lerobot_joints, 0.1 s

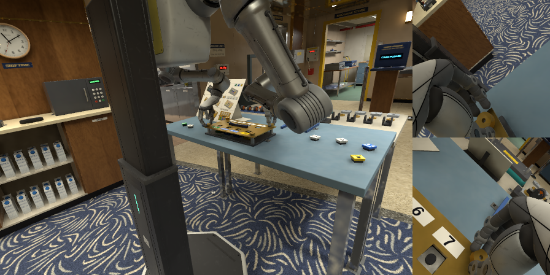R joints 12 30 -52 116 -1 -73 51, 498 -114 913, 0 0 -100, 98 22 -1, 14, tips 16 35 133, 26 61 134, 6 68 135, -11 47 60. L joints 39 44 -71 122 85 -96 -104, 338 176 916, 1 0 -100, 99 -10 1, 24, tips 15 -30 134, 26 -71 135, 5 -70 134, -11 -47 60. Torso joints 918. Base. Camera -352 -622 1196, 61 72 -33, 74 -66 -9
{"right_j1.pos": 11.8, "right_j2.pos": 29.6, "right_j3.pos": -52.1, "right_j4.pos": 116.0, "right_j5.pos": -0.5, "right_j6.pos": -73.2, "right_j7.pos": 50.5, "right_grip.pos": 13, "right_thumb_x.pos": 16.0, "right_thumb_y.pos": 34.6, "right_thumb_z.pos": 133.3, "right_index_x.pos": 25.6, "right_index_y.pos": 61.3, "right_index_z.pos": 134.2, "right_middle_x.pos": 6.4, "right_middle_y.pos": 67.6, "right_middle_z.pos": 135.3, "right_ring_x.pos": -10.7, "right_ring_y.pos": 46.8, "right_ring_z.pos": 60.3, "left_j1.pos": 38.6, "left_j2.pos": 44.4, "left_j3.pos": -71.3, "left_j4.pos": 121.5, "left_j5.pos": 84.7, "left_j6.pos": -96.3, "left_j7.pos": -103.6, "left_grip.pos": 24, "left_thumb_x.pos": 15.2, "left_thumb_y.pos": -30.0, "left_thumb_z.pos": 133.5, "left_index_x.pos": 26.0, "left_index_y.pos": -71.1, "left_index_z.pos": 134.7, "left_middle_x.pos": 5.3, "left_middle_y.pos": -70.1, "left_middle_z.pos": 134.3, "left_ring_x.pos": -10.6, "left_ring_y.pos": -46.6, "left_ring_z.pos": 60.5, "t1.pos": 917.8, "forward.pos": 0.0, "left.pos": 0.0, "turn_left.pos": 0.0}

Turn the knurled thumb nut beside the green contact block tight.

{"right_j1.pos": 12.0, "right_j2.pos": 29.8, "right_j3.pos": -51.8, "right_j4.pos": 115.9, "right_j5.pos": -0.4, "right_j6.pos": -73.2, "right_j7.pos": 50.5, "right_grip.pos": 0, "right_thumb_x.pos": 16.0, "right_thumb_y.pos": 63.5, "right_thumb_z.pos": 121.4, "right_index_x.pos": 23.1, "right_index_y.pos": 52.8, "right_index_z.pos": 130.4, "right_middle_x.pos": 5.8, "right_middle_y.pos": 49.0, "right_middle_z.pos": 126.5, "right_ring_x.pos": -10.7, "right_ring_y.pos": 46.8, "right_ring_z.pos": 60.3, "left_j1.pos": 38.6, "left_j2.pos": 44.2, "left_j3.pos": -71.3, "left_j4.pos": 121.4, "left_j5.pos": 84.7, "left_j6.pos": -96.3, "left_j7.pos": -103.4, "left_grip.pos": 30, "left_thumb_x.pos": 14.3, "left_thumb_y.pos": -27.9, "left_thumb_z.pos": 133.7, "left_index_x.pos": 25.9, "left_index_y.pos": -73.9, "left_index_z.pos": 134.8, "left_middle_x.pos": 5.5, "left_middle_y.pos": -74.6, "left_middle_z.pos": 135.2, "left_ring_x.pos": -10.6, "left_ring_y.pos": -43.6, "left_ring_z.pos": 67.5, "t1.pos": 917.9, "forward.pos": 0.1, "left.pos": -0.2, "turn_left.pos": 0.0}
